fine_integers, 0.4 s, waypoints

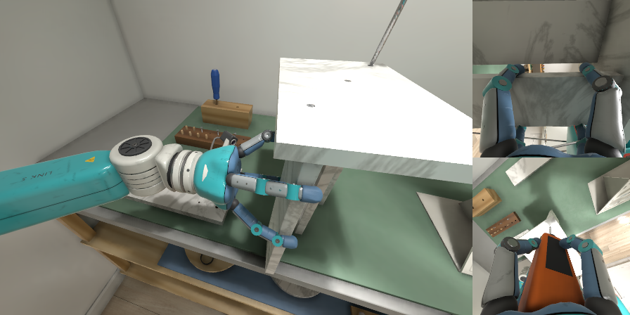R 512 -108 447, 2 4 -100, -96 -26 -3, 38, tips 0 -28 121, 26 0 122, 0 23 121, -26 0 122. L 316 -8 206, 8 -100 2, 69 7 72, 117, tips 0 62 124, 59 0 124, 0 -68 123, -66 0 124. Base. Head 16 41. Camera 155 23 383, 72 20 -66, 27 -96 0
51153,-10791,44657,-24656,18830,111,3776,0,-2796,12125,2559,0,12185,0,2319,12146,-2558,0,12172,31619,-839,20552,14407,6490,-5460,11706,0,6214,12415,5913,0,12379,0,-6832,12305,-6617,0,12432,0,0,0,2748,7211

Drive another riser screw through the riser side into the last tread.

51244,-11048,42716,-24709,19214,243,2305,0,783,9653,-2153,0,7885,0,-2236,7789,2151,100,7884,31623,-964,20537,14589,6446,-5507,10231,0,1022,11621,-1287,600,9578,400,-1230,12106,-28,1200,11428,5,0,0,2729,7210
